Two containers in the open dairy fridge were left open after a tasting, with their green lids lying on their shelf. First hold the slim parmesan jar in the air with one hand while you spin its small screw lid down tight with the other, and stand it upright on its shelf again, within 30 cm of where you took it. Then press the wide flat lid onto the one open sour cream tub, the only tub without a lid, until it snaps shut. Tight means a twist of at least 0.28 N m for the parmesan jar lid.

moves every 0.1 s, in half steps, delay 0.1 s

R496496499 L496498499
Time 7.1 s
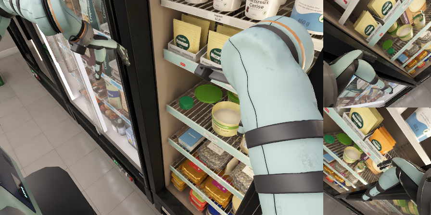C544 R542575320500600500572500569081t513490603i518589604m503590605e522564237 L461579375500600500428500431080t513510603i518411604m503411605e384539404

R496500502501498498500
R492504507501494496500
R489508515500490493500
R486516522500486490500 L497496500
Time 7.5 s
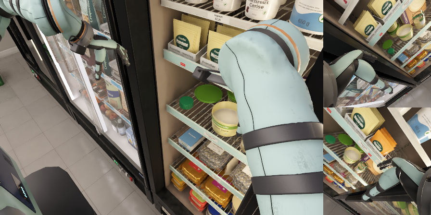C544 R541576321503600501569498572081t513490603i518589604m503590605e522565237 L461579375500600500428500431080t513510603i518411604m503411605e384539404

R483524530499480484500m500499500
R477528538500476480500
R475532541501474478500t500501500i500499500
R476534542501472478500
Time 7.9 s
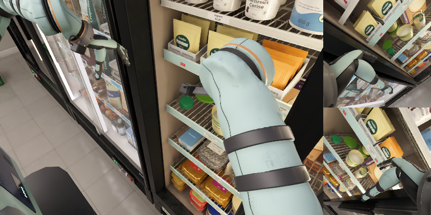C544 R538583329516599502555489583081t513490603i518589604m503589605e524572241 L461579375500600500428500431080t513510603i518411604m503411605e384539404

R476536542501472478500t500504501i500498501m500498500
R475536541503472480500t500502501m500497500
R474536543503474480500t500499500i500501500m500499500
R475536544501474478500t500500501i500499500m500499500
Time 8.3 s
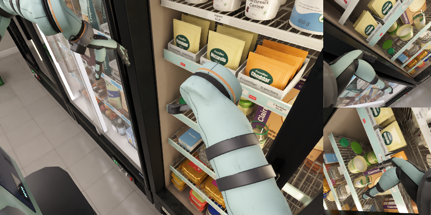C544 R533591339531595508534481592081t513492604i518587605m503587605e525581246 L461579375500600500428500431080t513510603i518411604m503411605e384539404

R475536544502472477500t500499500i500501500m500501500
R475536544502472477500t500501500i500499500m500499500
R475536544502474477500t500499500i500501500m500501500
R475538544502474477500
